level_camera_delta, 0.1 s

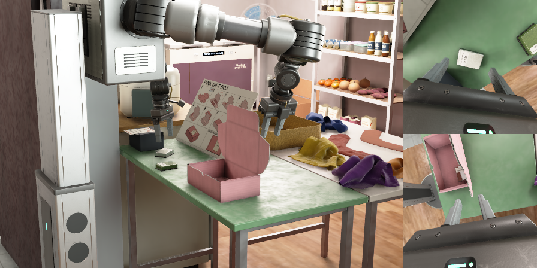R 218 477 1909, -18 93 31, 89 2 46, 39. L -151 628 2447, 8 100 -4, -41 0 -91, 93. Base. Camera 707, 0 24 97, 100 0 0

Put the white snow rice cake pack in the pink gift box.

R501500500 L501528501500500500501 B500500500
